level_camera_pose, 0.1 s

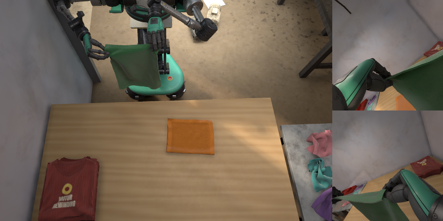R -289 959 725, 91 34 -23, -21 -10 -97, 0, tips 14 37 125, 22 51 126, 4 50 126, -13 47 122, -28 49 110. L -58 923 730, 8 81 -59, 4 58 81, 0, tips 16 -39 125, 22 -54 127, 4 -54 127, -13 -47 122, -28 -49 109. Base. Camera 2176, 0 92 40, 100 0 0
R428740431591534477479490403000t500500500i500500500m500500500r500500500l500500500 L486731432508581441504558581000t500500500i500500500m500500500r500500500l500500500 B500500500

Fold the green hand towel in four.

Rt503519493i498490496m501495498r500501500 Lt501481493i498513495m501508496
